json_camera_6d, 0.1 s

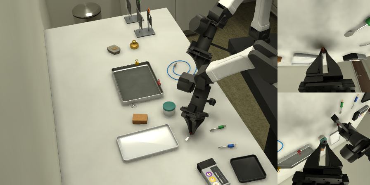R 264 -77 1562, -37 92 13, -3 13 -99, 14. L 212 152 1488, -30 94 16, 81 34 -49, 10. Camera 1112, -6 -76 -65
{"right": {"position": [0.264, -0.077, 1.562], "rotation": [0.930, 0.367, 0.024, -0.028, 0.134, -0.991], "gripper": 0.014}, "left": {"position": [0.212, 0.152, 1.488], "rotation": [0.511, 0.015, 0.859, 0.807, 0.335, -0.486], "gripper": 0.010}}

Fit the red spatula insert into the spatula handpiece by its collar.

{"right": {"position": [0.264, -0.077, 1.562], "rotation": [0.930, 0.367, 0.025, -0.027, 0.136, -0.990], "gripper": 0.004}, "left": {"position": [0.209, 0.139, 1.478], "rotation": [0.505, -0.014, 0.863, 0.808, 0.358, -0.468], "gripper": 0.000}}
